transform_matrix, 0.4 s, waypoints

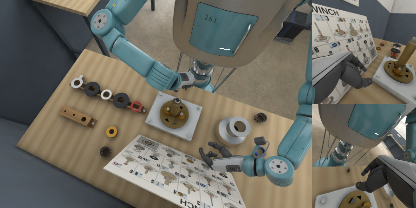R 331 -60 123, -2 -3 -100, -71 71 -1, 14, tips 15 26 125, 15 67 125, 7 43 74. L 521 112 96, -45 -56 -70, -80 60 2, 14, tips 15 -26 124, 15 -67 126, 7 -44 74. Base. Camera 643 -20 725, -32 -17 -93, -39 92 -4
right matrix: -0.707 -0.707 -0.016 0.331 -0.707 0.707 -0.027 -0.060 0.030 -0.008 -1.000 0.123; gripper: 0.014; thumb: 0.015 0.026 0.125; index: 0.015 0.067 0.125; middle: 0.007 0.043 0.074
left matrix: -0.409 -0.796 -0.446 0.521 -0.563 0.604 -0.563 0.112 0.718 0.021 -0.696 0.096; gripper: 0.014; thumb: 0.015 -0.026 0.124; index: 0.015 -0.067 0.126; middle: 0.007 -0.044 0.074
base: 0.000 0.000 0.000

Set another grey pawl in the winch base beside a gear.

right matrix: -0.288 -0.955 -0.067 0.298 -0.930 0.296 -0.220 -0.050 0.230 -0.001 -0.973 0.103; middle: 0.007 0.044 0.074
left matrix: -0.410 -0.796 -0.445 0.520 -0.566 0.605 -0.561 0.112 0.715 0.022 -0.699 0.096; gripper: 0.015; thumb: 0.015 -0.027 0.124; index: 0.015 -0.068 0.126
